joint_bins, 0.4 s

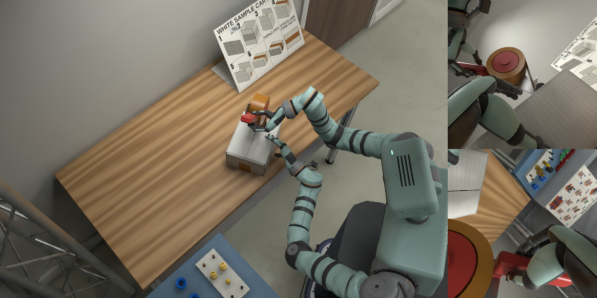R joints 56 26 8 117 79 -108 -59, 610 -192 281, 96 -8 -26, 0 96 -29, 18, tips 11 20 104, 19 47 104, 4 53 106. L joints 69 -1 -76 75 -29 -76 121, 536 -231 82, 80 -38 -46, -42 19 -89, 81, tips 13 10 103, 17 -88 105, 3 -89 106. Torso joints 165. Base. Camera 387 535 1419, 21 -45 -87, -93 -36 -4

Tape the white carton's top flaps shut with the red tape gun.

128 127 127 129 127 128 129 8 128 128 128 128 128 128 128 128 128 132 126 115 116 130 123 146 255 128 128 128 128 128 128 128 128 128 128 128 128 128
